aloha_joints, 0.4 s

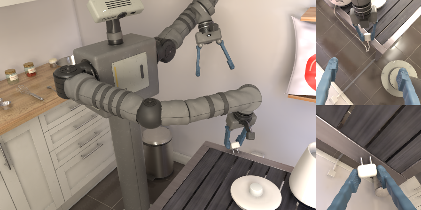R joints 82 -9 -84 55 -119 111 -125, 505 165 935, -27 14 -95, -47 -88 0, 35. L joints -1 119 37 141 -84 78 -2, 356 233 1187, 40 -18 -90, -65 -74 -14, 124. Camera 1002 -651 1619, -66 58 -47, 68 73 -7
[-0.022, 2.069, 0.639, 2.459, -1.469, 1.368, -0.031, 1.00, 1.434, -0.157, -1.467, 0.954, -2.073, 1.934, -2.176, 0.28]

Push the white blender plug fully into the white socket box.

[-0.021, 2.069, 0.639, 2.460, -1.468, 1.368, -0.030, 1.00, 1.458, -0.117, -1.460, 1.091, -2.082, 1.943, -2.121, 0.00]
